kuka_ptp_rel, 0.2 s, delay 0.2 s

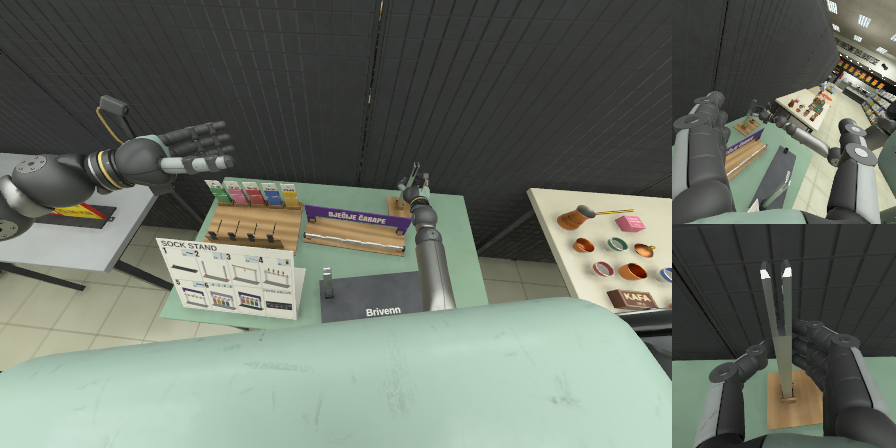R joints 3 0 14 83 -4 -14 88, 686 -361 198, 94 -16 -31, -17 -99 2, 16, tips 0 -19 145, 23 15 147, 0 15 147, -23 15 147. L joints -27 132 -18 129 58 28 -156, 455 159 597, 29 -95 -7, -88 -30 38, 126, tips 0 76 145, 23 -74 147, 0 -74 147, -23 -74 147. Torso joints 906. Base. Head -6 59. Camera 121 -6 867, 51 -5 -86, -10 -99 0

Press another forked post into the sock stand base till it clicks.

R: GRIP(0.0)
R: SET_thumb({thumb_x 0.0, thumb_y 23.4, thumb_z -14.8})
R: SET_index({index_x 0.0, index_y -13.2, index_z -5.4})
R: SET_middle({middle_x 0.0, middle_y -14.0, middle_z -5.6})
R: SET_ring({ring_x 0.0, ring_y -13.4, ring_z -6.0})
